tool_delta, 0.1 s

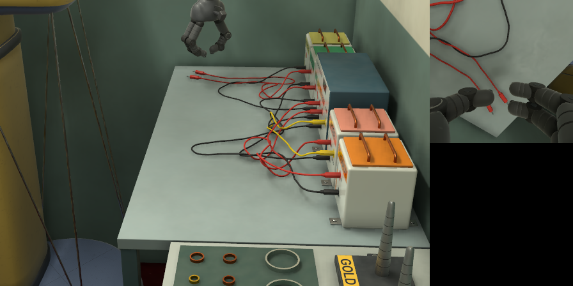R -25 580 1883, -4 100 5, -86 -1 -52, 20, tips 0 -22 158, 15 21 160, -15 21 160. Base. Camera 682, 0 43 90, 100 0 0

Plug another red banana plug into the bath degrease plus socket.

R451502513497499463499t500499501i500500500m500500500 B500500500
